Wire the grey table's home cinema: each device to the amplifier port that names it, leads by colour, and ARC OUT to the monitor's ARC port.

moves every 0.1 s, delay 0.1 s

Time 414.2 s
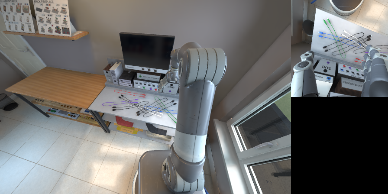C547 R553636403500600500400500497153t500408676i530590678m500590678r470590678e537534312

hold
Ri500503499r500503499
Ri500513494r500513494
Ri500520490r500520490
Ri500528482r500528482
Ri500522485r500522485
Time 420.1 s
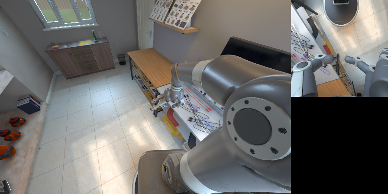C547 R542631351500600500400500504028t500473658i530624658m500525660r470624658e538520264

B558500499
B563500499
B565500500
B565500500
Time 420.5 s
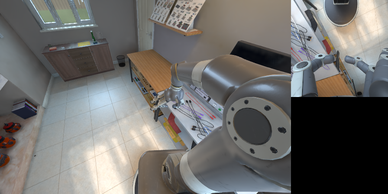C547 R542631351500600500400500504028t500473658i530624658m500525660r470624658e538520261

B564500500
B563500500
B558500500
B552500500
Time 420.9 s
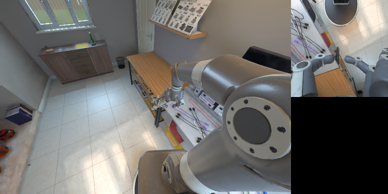C547 R542631351500600500400500504028t500473658i530624658m500525660r470624658e538520264

B544500500
B535500500
B526500500
B516500500
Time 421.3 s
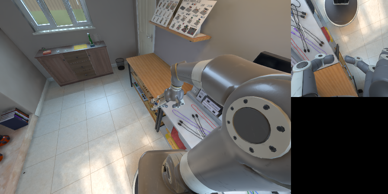C547 R542631351500600499400500504028t500473658i530624658m500525660r470624658e538520262

B506500499
B500500494
B499500486
B500500477
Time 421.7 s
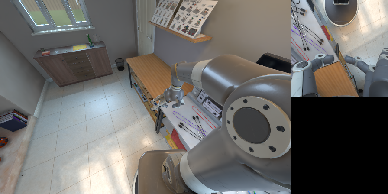C546 R542631351500600500400500504028t500473658i530624658m500525660r470624658e538520262

B500500468
B500500460
B500500453
B500500446
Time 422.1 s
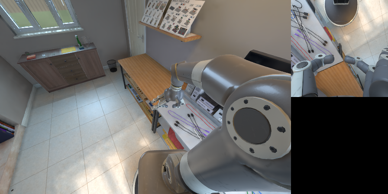C547 R542631351500600500400500504028t500473658i530624658m500525660r470624658e539520261

R501500500 B500500439
R501500500500501500500 B500500433
B500500429
B500500426
